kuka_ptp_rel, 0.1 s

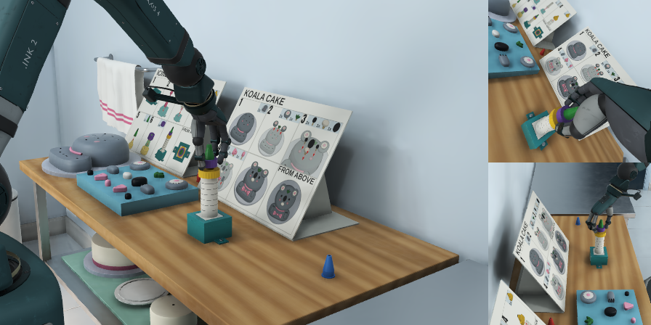R joints -21 25 103 15 2, 609 232 968, 0 2 -100, 94 34 0, 38, tips 15 19 124, 21 73 125, 4 72 125. Torso joints 587. Base. Camera -116 -687 1285, 64 72 -27, 75 -66 1

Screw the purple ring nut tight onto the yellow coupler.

PTP_REL {A1 -0.70, A2 -0.32, A3 1.04, A4 -2.07, A5 -9.88}
GRIP(38.5)
